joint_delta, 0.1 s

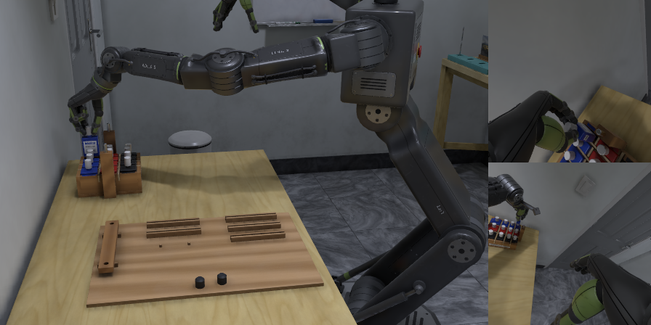R joints 116 10 -80 100 -99 100 -92, 424 52 386, 0 0 -100, 100 0 0, 96, tips 15 -12 123, 21 106 124, 4 106 125, -13 107 122, -28 104 102. L joints 77 27 -60 33 55 -57 13, 729 355 142, 0 2 -100, -99 -14 0, 7, tips 14 -34 124, 23 -56 125, 6 -57 126, -10 -43 56, -22 -41 51. Torso joints 427. Base. Camera -165 1526 611, 33 -87 -37, -93 -36 0

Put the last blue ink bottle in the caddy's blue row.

Rt500500500 L501490498482497504489493t500489497i499504498m500507497r500500500l500500500 B500500500
